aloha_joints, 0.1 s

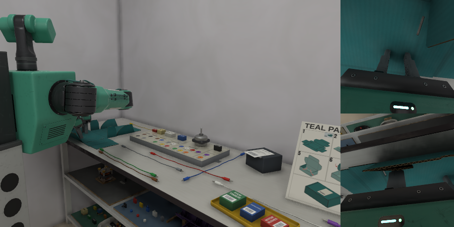R joints 82 -9 -99 87 67 -91 121, 496 170 812, 28 -12 -95, 40 92 0, 0. L joints 81 44 -94 86 84 -79 20, 651 279 795, 1 0 -100, 39 92 0, 32. Torso joints 564. Base. Camera -639 -919 1254, 90 39 -19, 40 -92 1
[1.413, 0.764, -1.641, 1.506, 1.460, -1.378, 0.353, 0.29, 1.437, -0.149, -1.734, 1.523, 1.173, -1.584, 2.119, 0.00, 0.564, 0.000, 0.000, 0.000]

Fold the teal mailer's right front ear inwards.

[1.403, 0.763, -1.646, 1.502, 1.452, -1.365, 0.352, 0.29, 1.436, -0.151, -1.733, 1.520, 1.174, -1.583, 2.117, 0.00, 0.564, 0.000, 0.000, 0.000]
